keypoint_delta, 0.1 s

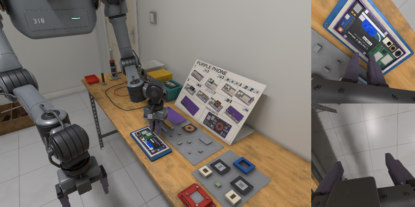R -198 504 318, 0 100 0, -85 0 -53, 94. L -2 548 670, 0 100 0, -91 0 40, 21. Base. Camera 603, 0 52 86, 100 1 0

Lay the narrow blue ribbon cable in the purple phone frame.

R500500500 L505499512498500494502500506 B500500500
